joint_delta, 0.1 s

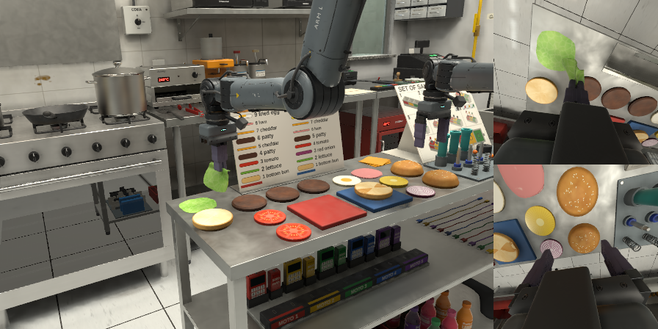R joints -23 -3 10 117 20 -94 -29, 284 -323 933, 0 0 -100, 0 -100 0, 94. L joints 12 1 3 79 8 -91 -3, 499 288 911, 0 1 -100, 15 -99 -1, 4. Torso joints 630. Base. Camera -453 735 1246, 83 -46 -30, -50 -87 -3

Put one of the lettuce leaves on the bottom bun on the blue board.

R500500500500500500500500 L489498487524505485507502 B500500500
